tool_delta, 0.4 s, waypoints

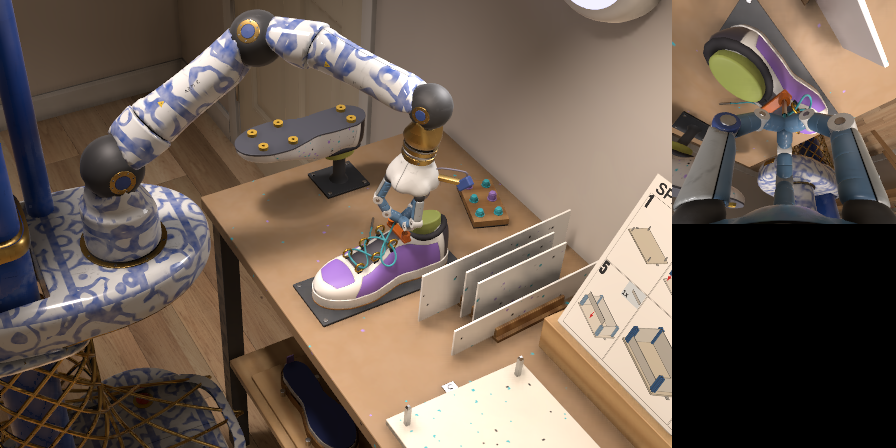R 138 1168 1394, -12 99 3, -66 -6 -75, 0, tips 0 -7 134, 6 5 133, -6 4 134. Base. Camera 1313, 1 65 76, 100 -2 0

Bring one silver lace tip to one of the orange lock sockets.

R500500500500500500513t500492499i507502499m494503499
